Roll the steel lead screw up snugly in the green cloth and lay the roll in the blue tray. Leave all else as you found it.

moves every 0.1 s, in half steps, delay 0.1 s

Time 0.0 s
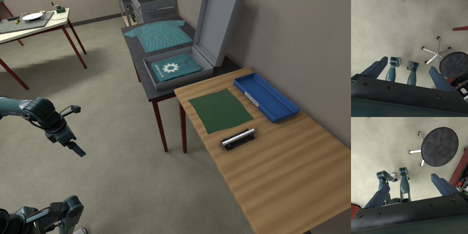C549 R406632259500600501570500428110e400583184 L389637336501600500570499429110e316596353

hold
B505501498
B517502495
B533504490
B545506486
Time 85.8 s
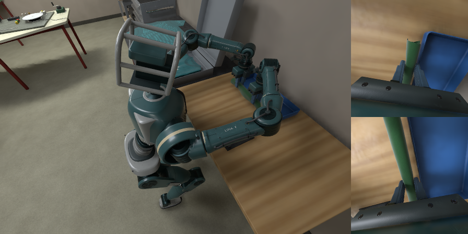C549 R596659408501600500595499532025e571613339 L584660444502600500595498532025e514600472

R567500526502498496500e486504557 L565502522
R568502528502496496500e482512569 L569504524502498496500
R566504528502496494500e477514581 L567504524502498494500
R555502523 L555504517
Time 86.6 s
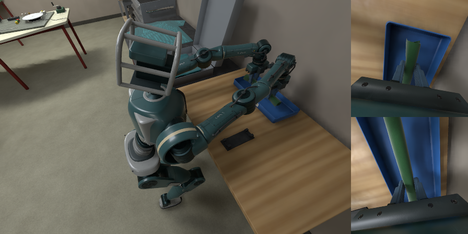C549 R619660417505600502594494534025e560618368 L606661453506600502594494534025e529615450

L500500496
R498498502
hold
hold
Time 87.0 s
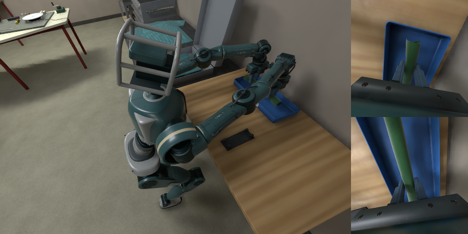C549 R620660417506600501594494534025e560618368 L606661453506600502594494534025e529615450

hold
R498510502502500498500 L500510494500500498500
R498524500 L499524490500500496500
R496536500502498498500 L501534490500500496500
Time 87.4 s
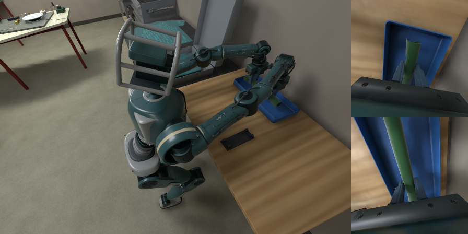C549 R620661417507600502594493534025e562618365 L606662453506600502594493535025e528615451

R494536502502498500500 L498536492
R488526499502500504500 L493528490498500502500
R482514499500500506500 L485516491496500506500
R480508499498498508500 L483508489496500508500
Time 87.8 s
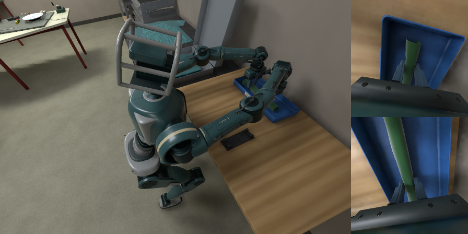C549 R619668416506600502594494534025e566621359 L606669452506600502593493535025e527616456

R482508499500498508500 L485508489498500506500
R486508499500500506500 L489508491498500504500
R488506501 L493506492498500504500
R492506503 L494506494
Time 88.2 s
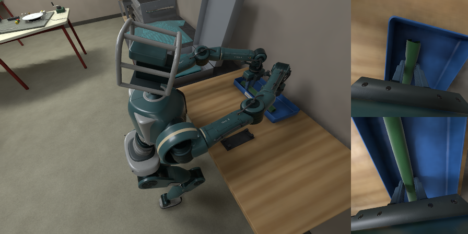C549 R616671415502600500594499534025e566622358 L603671450502600500594498535025e527616457

R496506504 L498506494
hold
hold
R496502504502498502511 L500502494498502500511
hold
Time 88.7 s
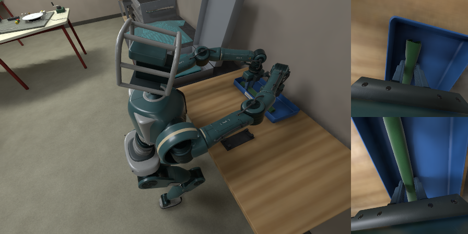C549 R616672415502600500594499534025e567622357 L602672450501600500594499535025e527617457

R498500502500500500500
hold
R500498500 L500500502
R500486500 L500488502
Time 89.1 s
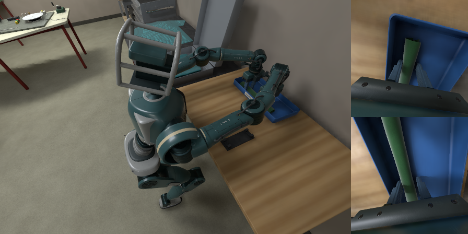C549 R615672415501600500594499535036e567622358 L602672450501600500594499534036e527617457

R500470500 L498472500
R498454498 L496452500
R492442494 L490440499
R475436482500502500500e506458462 L468436498
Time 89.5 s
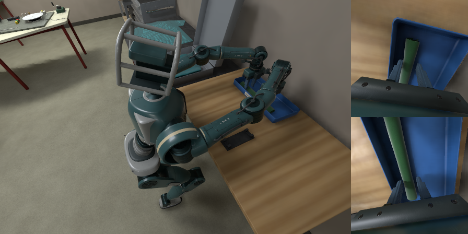C549 R615666415501600500594499535036e566619358 L602666450501600500594499534036e526614457

R456434467500502502500e514452431 L444432499500502500500e453430553
R441436456500502502500e515456417 L426432499500504500500
R435438454500504502500e509462418 L420438499500504502500
R444452460e504470438 L432452500
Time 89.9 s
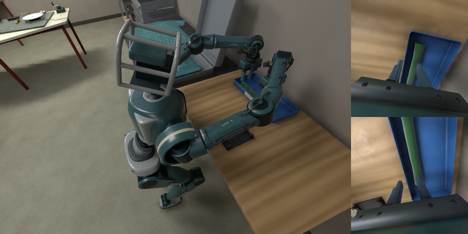C549 R606651409501600501594499534036e568610345 L591652449502600500594498533036e517601466

R460466469 L450466499500502502500
R479484485 L474482498
R494494496 L492494500
hold
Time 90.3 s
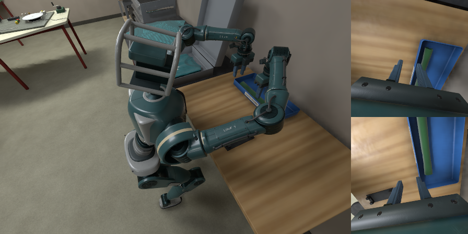C549 R597643402501600501594499533036e568605335 L580644449501600500595499531036e508594473

R500500500500500502500
hold
hold
hold
